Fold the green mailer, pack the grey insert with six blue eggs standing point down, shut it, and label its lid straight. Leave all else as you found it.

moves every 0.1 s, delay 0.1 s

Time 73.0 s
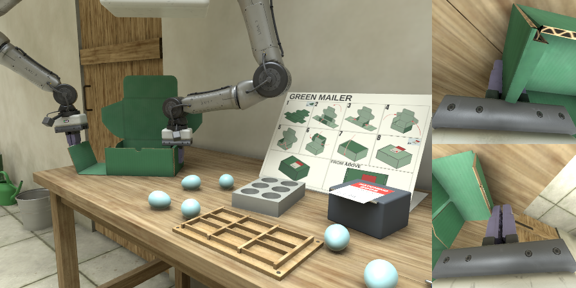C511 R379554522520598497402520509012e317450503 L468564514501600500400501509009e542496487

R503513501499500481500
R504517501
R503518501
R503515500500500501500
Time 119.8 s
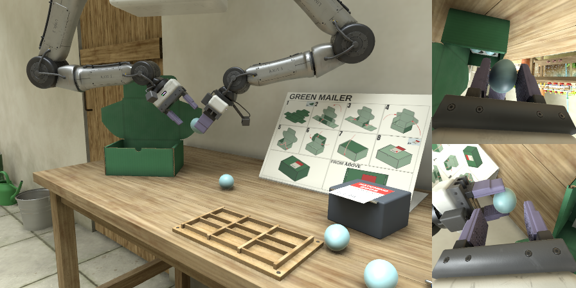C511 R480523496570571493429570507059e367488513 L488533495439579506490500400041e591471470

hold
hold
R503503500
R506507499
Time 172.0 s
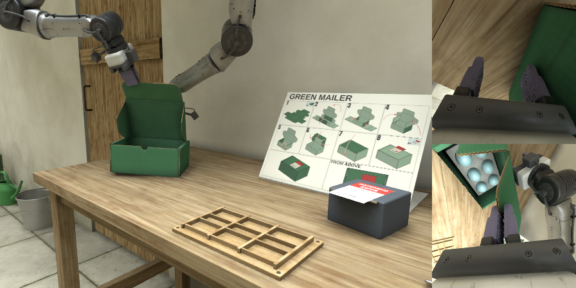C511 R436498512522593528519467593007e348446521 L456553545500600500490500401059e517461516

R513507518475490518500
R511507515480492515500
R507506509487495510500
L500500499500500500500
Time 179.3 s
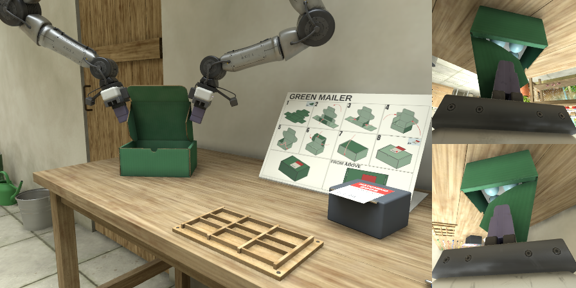C511 R424530519534594497509500600000e342439523 L483530514466594504491501400000e571457488

R502511490 L497511489
R502513490 L497513490
R502514491 L497514491
R501515492 L497514491
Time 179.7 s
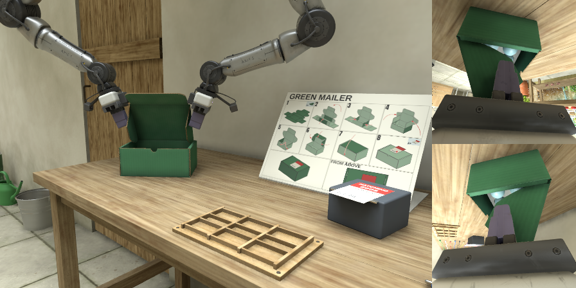C511 R424534515535593497509500600000e343441520 L483535509465594504491501400000e570459485

R501515493 L498515493
R501516493 L498516494
R499515495 L501515495
R495513497 L505511496
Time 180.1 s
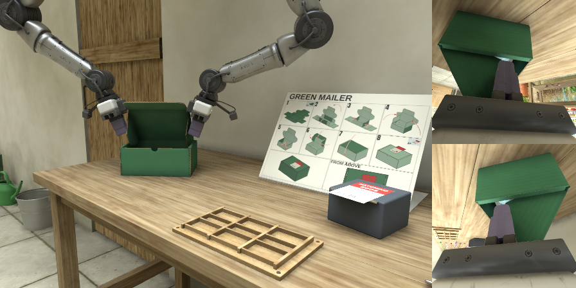C511 R423540511535593497509499600000e345444518 L482541506465594504491501400000e568460483

R486507500 L515505498
R477499502 L523498499
R472491507 L528491502
R471486509 L529486504e525483496
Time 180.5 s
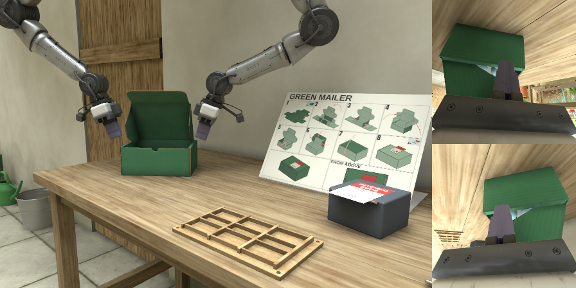C511 R415540513534594497509500600000e341440518 L491540506466594504491501400000e574457482

R477486508 L524486504
R485490505 L515490503
R493495503 L507495502
hold
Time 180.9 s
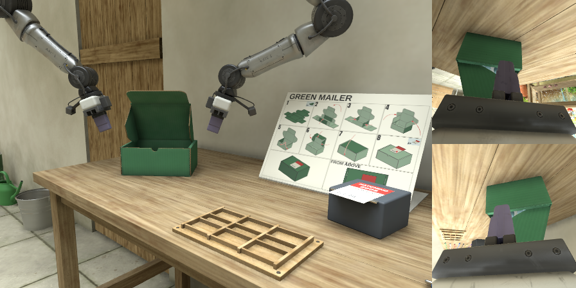C511 R408536515534594497509500600000e336433520 L498536507466594504491501400000e581452482

hold
hold
R501493501500500503500 L503501507499500497540
R501483502500500505500 L506503517499500493540
R502470505501500509500 L509504532499500487540
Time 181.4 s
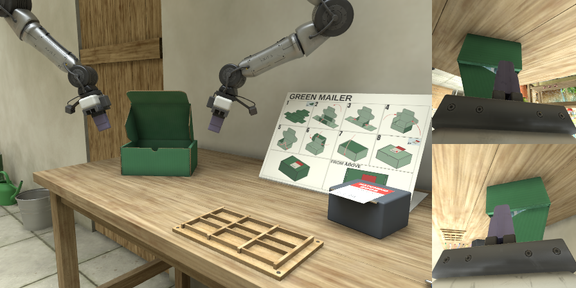C511 R408534515532595497509500600000e335432521 L499536509469595503491500400000e580452484

R503460506501500512500 L512506542499500482540
R504453508501500514500 L509507547499500482540
R505450507501500514500e497493506 L503508547499500484540e473507534
R508454506501500513500 L492509544499500490535e468508530
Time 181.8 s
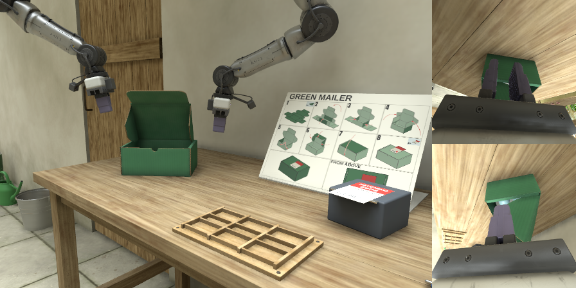C511 R410513519512599499509500600000e333427524 L503540530496600501492500400034e571454499

R514463504500500511500 L481510540499500495500e465508528
R527475503500500507500 L474511535e463508525
R536487501501500504500 L468511529e461508521
R543495498 L464512518e459508514
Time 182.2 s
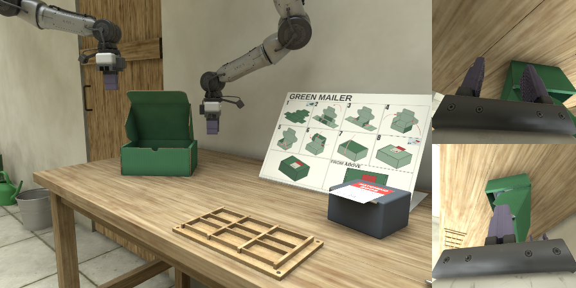C511 R418502520501600500509500600000e341436528 L495544544500600500492500400060e555458510

R545498498 L460512509
R545499499 L458512503
R544499499 L460512500
R543499499 L468511497
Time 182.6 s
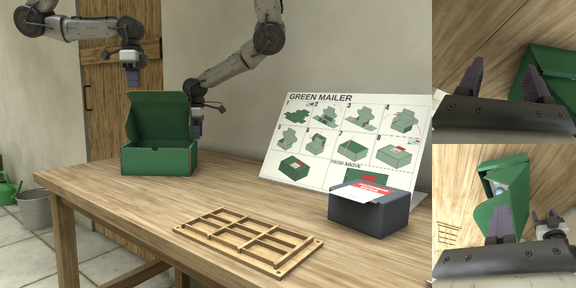C511 R437501519500600500509500600000e359451530 L477549548500600500491500400060e536461514

R540499498 L477509494
R531500498 L487506494
R519500499 L494504495
R508500500
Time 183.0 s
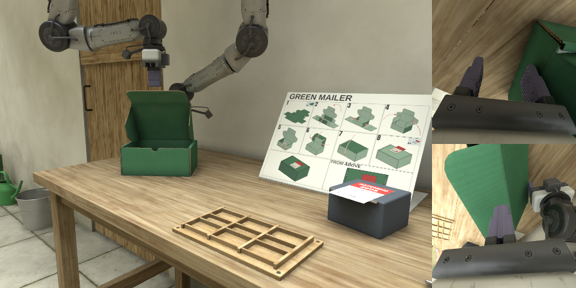C511 R453500518500600500509500600000e372458532 L469553546500600500492500400059e529462513

hold
hold
hold
R500504499
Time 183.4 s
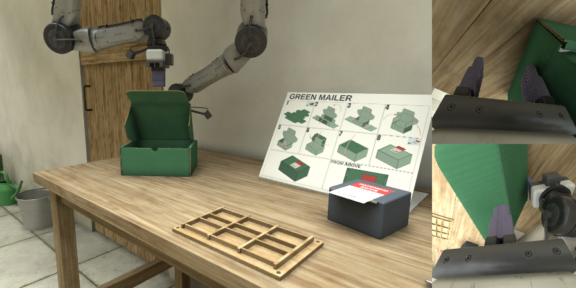C511 R453500518500600500509500600000e373458532 L469553546500600500492500400060e529462513

R500509500
R499515500
R499520500e498502493
R499521498 L499501498
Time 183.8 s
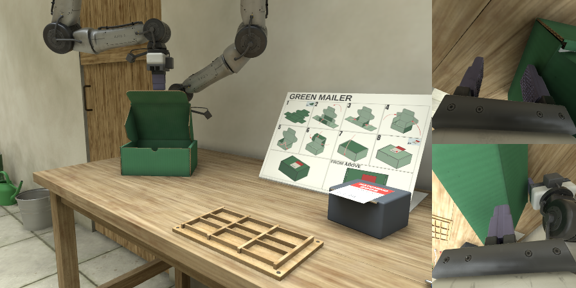C511 R453505519500600500509500600000e372459530 L469553546500600500492500400060e529462513

R500519496
R499516492
R499515488
R498515485
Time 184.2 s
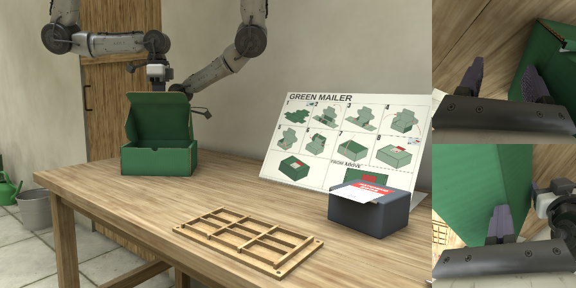C511 R453514515500600500509500600000e373460527 L468553546500600500492500400060e529462513

R498515484
R498516482
R498516482
R498513481
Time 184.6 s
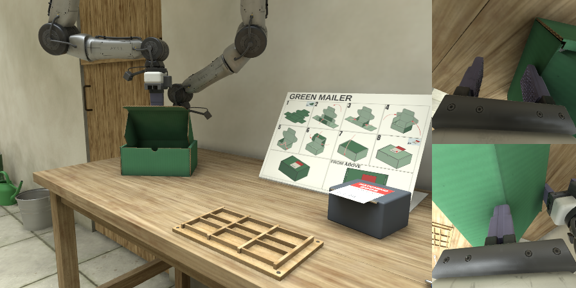C511 R453520509500600500509500600000e373462523 L468553546500600500492500400060e529462513

R497508478
R498503475
R498500473
R498500476
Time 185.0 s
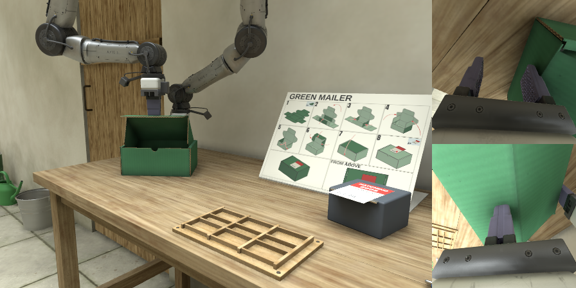C511 R452522498500600500509500600000e373463517 L468553546500600500492500400060e529462513

R498501480
R499505488
R500509495
R501513501
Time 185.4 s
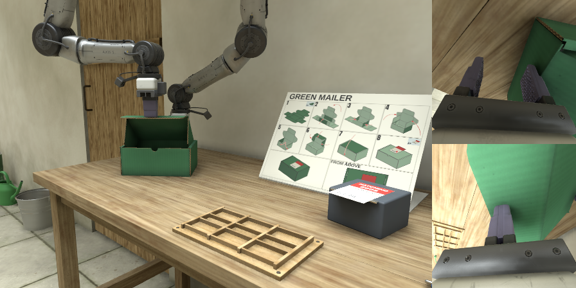C511 R451524492500600500509500600000e373464514 L468553546500600500492500400060e529462513

R501515503
R501516506
R501516509
R501516511
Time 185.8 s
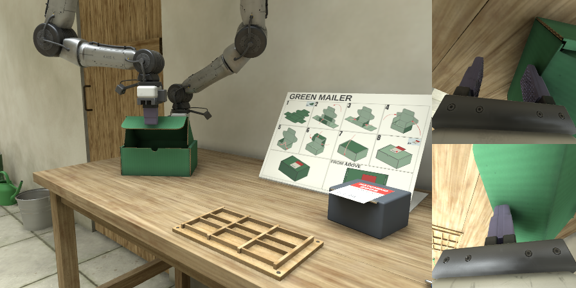C511 R451530494500600500509500600000e375464515 L468553545500600500492500400060e529462513

R501515513
R501514514500499500500e503501502
R501514513
R501516509500500500500
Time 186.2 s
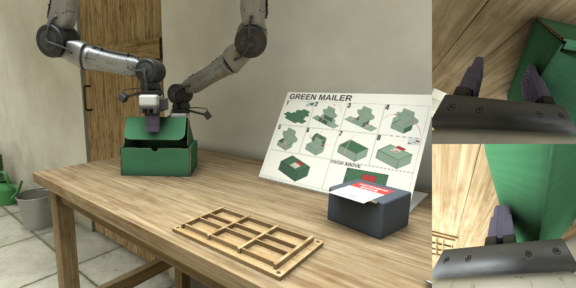C511 R451536498500600500508500600000e376465516 L468553545500600500492500400060e529462513

R501517506
R501517501
R500516498
R499512498
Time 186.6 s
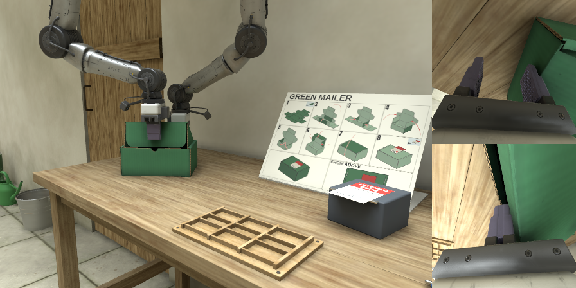C511 R452544499500600500508500600000e378466515 L468553545500600500492500400060e529462513

R499508500
hold
R500502502
hold
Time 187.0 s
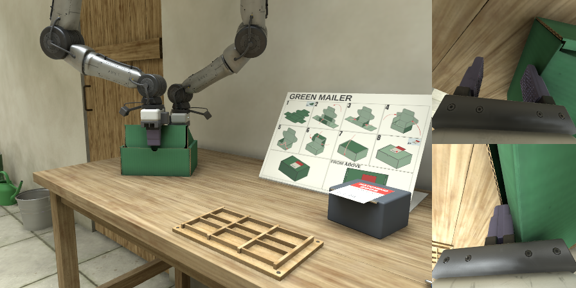C511 R452546498500600500508500600000e379466514 L468553545500600500492500400060e529462513

hold
R500501500499500500500
R499501497497500500500
R499500492495500500500
R499500488494500501500
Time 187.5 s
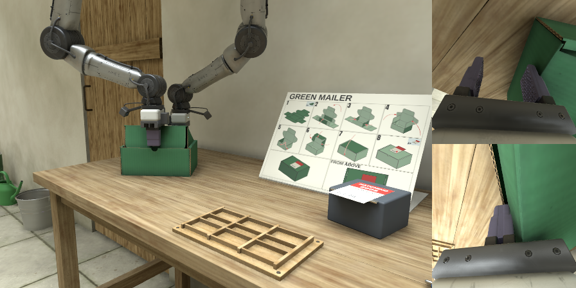C511 R451546496500600496508504600000e379466514 L468553545500600500492500400060e529462513

R499502488494500501500
R499505490496500500500
R499511493
R500515495501500500500
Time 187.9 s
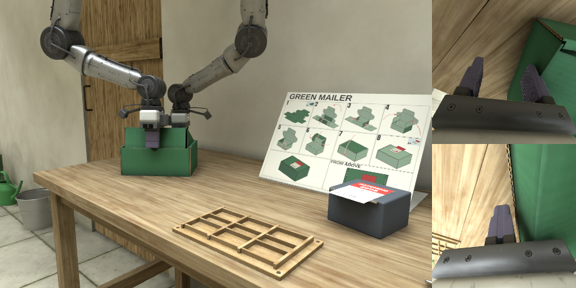C511 R451548493499600490508510599000e380466513 L468553545500600500492500400060e529462513

R500517497502500500500
R500518498503500500500
R500518500504500500500
R500517501505500500500
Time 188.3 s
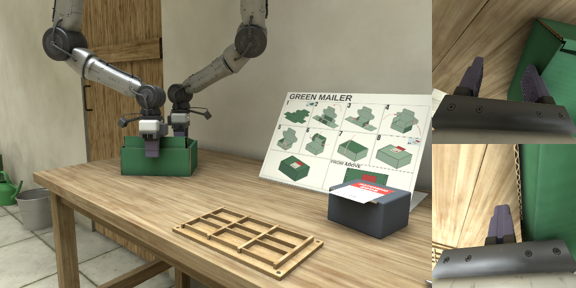C511 R451556491499600495508505600000e383468511 L468553545500600500492500400060e529462513

R500515501504500499500
R500513500503500499500
R500512500
R500510500
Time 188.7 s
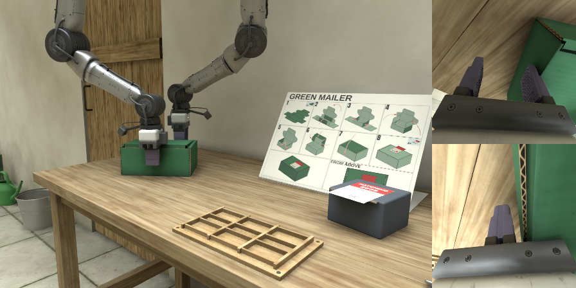C511 R451562492500600500508500600000e386469509 L468553545500600500492500400060e529462513

R500507500
R500505500
hold
hold
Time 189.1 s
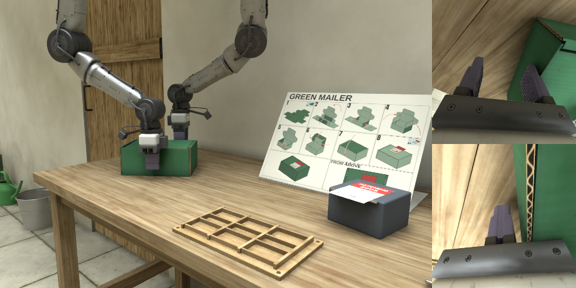C511 R451564492500600500508500600000e387469508 L468553545500600500492500400060e529462513

R500498500 L502496502
R500493500 L505492504500500500464
R500485500e491498499 L511486505
R500478500 L519481504
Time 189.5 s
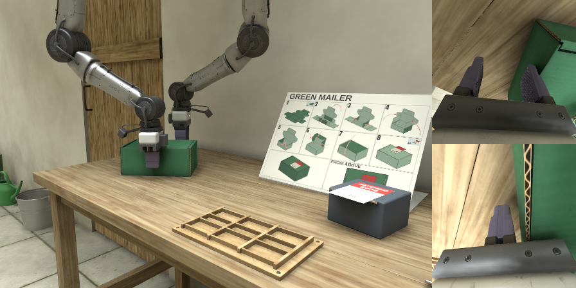C511 R451560492500600500508500600000e385469509 L470550547500600500492500400060e533462514

R500470500 L531475499
R501464504 L543473494e553491492
R501462511 L551472489e558488487
R501463518 L552471485e558484485
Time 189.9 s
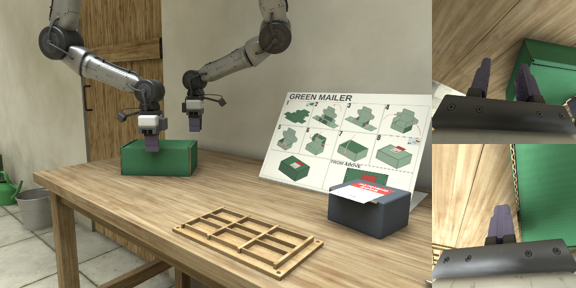C511 R451546494500600500508500600000e378466512 L487538544500600500492500400031e554458511

R502470531 L549473478502502499500e554484479
R502477541 L543477467505504497500e548487471
R502481547 L535482451507506495500e540492460
R501482549 L528485440510509494500
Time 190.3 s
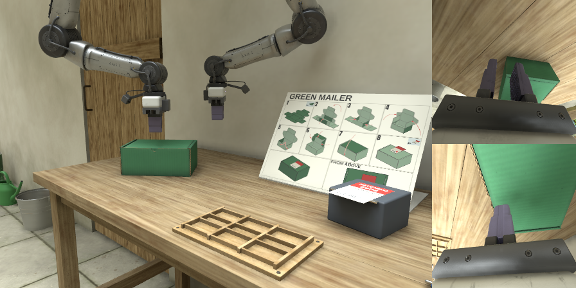C511 R452534510500600500508500600000e375463522 L506527530504600507486507401024e575452499

R502483548 L524487432512511494500
R502484544 L523487430512511493500
R501488533 L523487429512511493500
R500492521 L522487430513512493500
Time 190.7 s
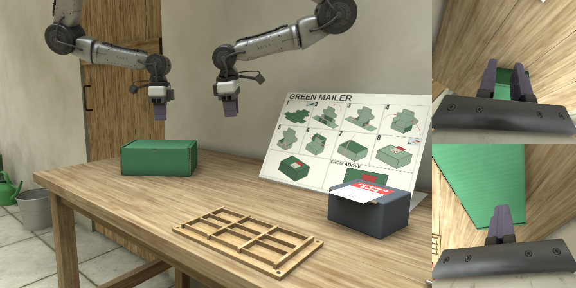C511 R453528528500600500508500600000e374459533 L516521501516596523472526408024e584450476

R501496510 L522486429512512493500
L523486430512511493500
L523487430512511492500
L523488430512511493500
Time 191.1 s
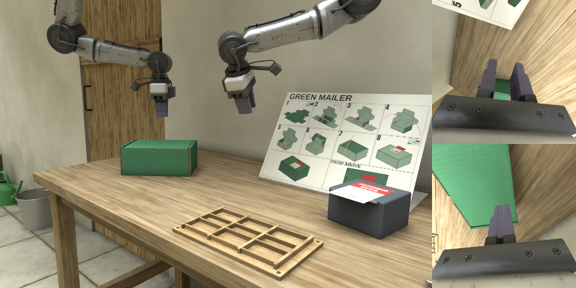C511 R453526531500600500508500600000e375458534 L526515471531588535461546420024e587445454

L522492433512510493500
L522497434511509493500
L520502435510509494500
L519506436509509495500
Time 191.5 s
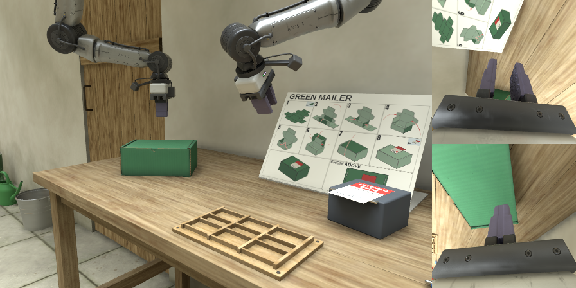C511 R453527531500600500508500600000e375458534 L535513441545578544456562435024e585441439

L519507438509509495500
L519507437509509495500
L520507437509509495500
L519508438509509495500e473496463
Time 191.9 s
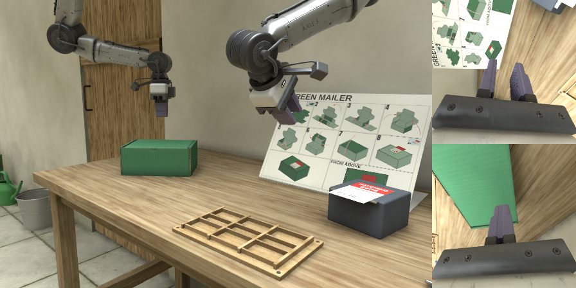C511 R453527531500600500508500600000e375458534 L543516414556567548454574451024e577441426

L519508439508509495500e469495462
Re500502496 L518506441507508495500e467498468
L514505456506506496500
L508503472503504497500
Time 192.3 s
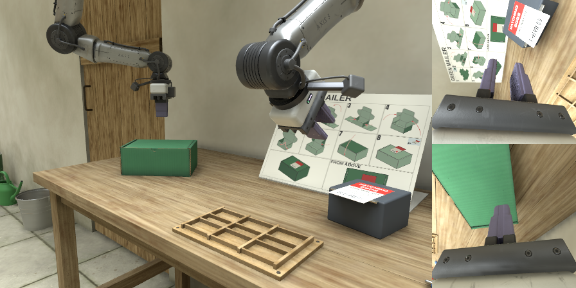C511 R453527530500600500508500600000e374458533 L550519390566557549455582465024e564440412

L504502487501503499500
hold
hold
hold
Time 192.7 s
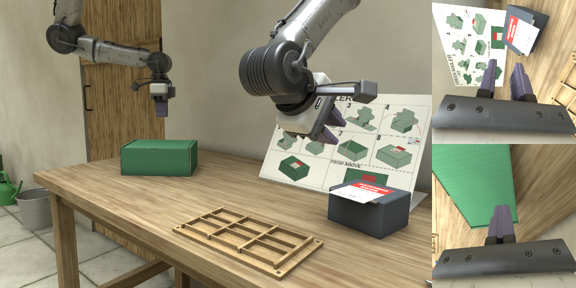C511 R453527531500600500508500600000e374458533 L551519386567556548454583467024e561440411

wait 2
L500501501
hold
L500501500
hold
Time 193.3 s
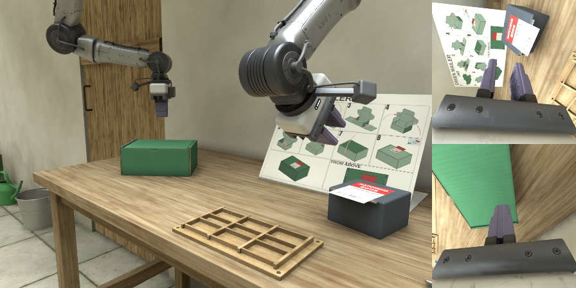C511 R453527531500600500508500600000e374458533 L551520387567556548455583467024e561440411

L500500500
hold
L500502500
Re499505501 L500506500e499506499
R499499500e498509502 L500510500e500510499
